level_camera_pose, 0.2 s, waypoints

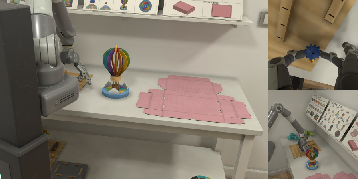R -322 612 1444, 3 100 1, 97 -3 23, 45, tips 0 -36 158, 30 102 173, 0 32 160, -30 101 173. Base. Camera 666, 2 41 91, 100 -5 0
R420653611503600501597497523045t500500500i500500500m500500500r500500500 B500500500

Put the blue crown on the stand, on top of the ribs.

R424631607511599501597489522030t500505499i500494504m500493497r500494503
